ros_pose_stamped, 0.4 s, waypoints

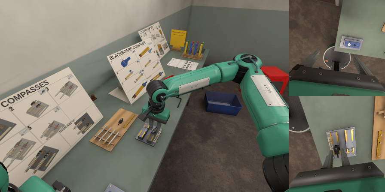R 487 -370 42, -1 2 -100, 100 1 -1, 23. L 492 92 238, 0 0 -100, 0 -100 0, 110. Base. Camera 325 53 579, 36 -70 -61, -89 -46 0
right_pose: {position: {x: 0.4872, y: -0.3703, z: 0.0423}, orientation: {x: -0.704, y: -0.710, z: -0.003, w: 0.009}}
right_gripper: {position: 0.0230}
left_pose: {position: {x: 0.4921, y: 0.0918, z: 0.2378}, orientation: {x: -1.000, y: 0.000, z: 0.001, w: 0.000}}
left_gripper: {position: 0.1100}
base: {forward: 0.0000, left: 0.0000, turn_left: 0.000}

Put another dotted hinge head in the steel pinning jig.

right_pose: {position: {x: 0.4879, y: -0.3701, z: 0.0453}, orientation: {x: -0.704, y: -0.710, z: -0.003, w: 0.009}}
right_gripper: {position: 0.0290}
left_pose: {position: {x: 0.4922, y: 0.0919, z: 0.2377}, orientation: {x: -1.000, y: 0.000, z: 0.001, w: 0.000}}
base: {forward: 0.0003, left: 0.0000, turn_left: 0.000}
